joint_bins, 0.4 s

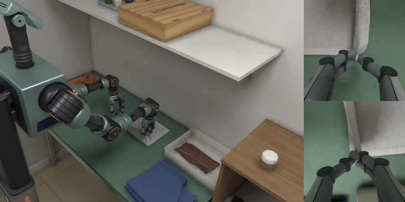R joints 34 -8 53 4 -84 4, 603 -126 91, 6 17 -98, 100 -1 6, 0, tips 0 -5 145, 12 -1 144, -12 8 147. L joints 35 -7 52 4 -83 3, 605 129 90, 6 -18 -98, -100 0 -6, 1, tips 0 14 146, 12 -3 147, -12 -6 146. Torso joints 841. Base. Camera -320 -1028 1243, 59 56 -58, 71 -71 4

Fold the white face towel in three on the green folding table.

106 126 164 124 115 127 0 128 128 128 128 128 128 128 128 128 105 125 164 124 115 128 0 128 128 128 128 128 128 128 128 128 128 148 129 128
